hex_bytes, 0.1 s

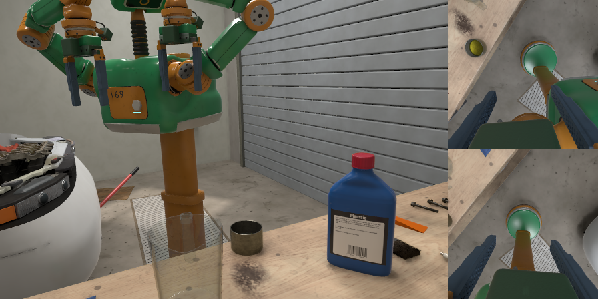R -310 43 759, 0 100 0, -89 0 45, 80. L -105 22 808, -1 100 2, -91 -2 42, 80. Camera 382, -1 22 98, 100 5 0

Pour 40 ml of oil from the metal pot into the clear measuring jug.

80080080080080080000084476789F7AF7F9738000
